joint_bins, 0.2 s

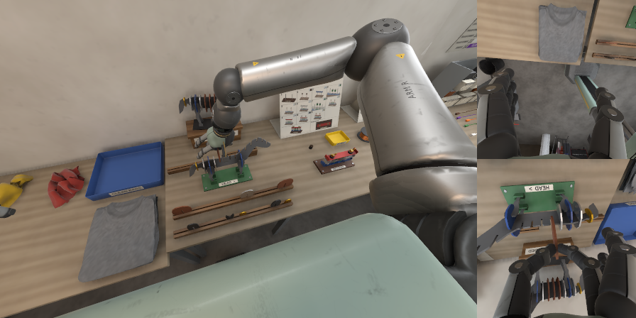R joints 105 27 -106 113 -67 -11 85, 546 -57 271, 35 12 -93, -3 99 12, 0, tips 0 -8 144, 23 78 145, 0 7 146, -23 78 145. L joints 14 135 -4 125 -72 42 -146, 340 446 460, 0 0 -100, 0 -100 0, 126, tips 0 76 145, 23 -74 147, 0 -74 147, -23 -74 147. Torso joints 886. Base. Head -16 53. Camera 126 -19 754, 57 -17 -80, -28 -96 0

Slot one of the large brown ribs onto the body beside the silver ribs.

127 128 127 127 129 127 128 0 128 128 128 128 128 128 128 128 128 128 128 128 128 128 128 128 128 128 128 255 128 128 128 128 128 128 128 128 128 128 128 128 128 128 128 128 128 128
